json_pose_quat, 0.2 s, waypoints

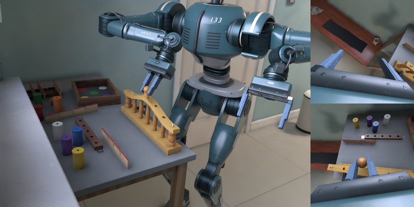R 430 -24 183, 64 -5 -77, -8 -100 1, 25. L 404 391 205, 63 6 -78, 9 -100 -1, 110. Base. Camera 1214 629 586, -72 -56 -41, -63 77 5
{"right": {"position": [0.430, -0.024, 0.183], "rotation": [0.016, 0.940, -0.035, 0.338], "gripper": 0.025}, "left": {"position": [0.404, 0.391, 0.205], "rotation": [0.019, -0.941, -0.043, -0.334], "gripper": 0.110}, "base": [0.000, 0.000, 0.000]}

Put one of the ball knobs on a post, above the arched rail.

{"right": {"position": [0.430, 0.029, 0.190], "rotation": [-0.006, 0.940, 0.022, 0.339], "gripper": 0.000}}
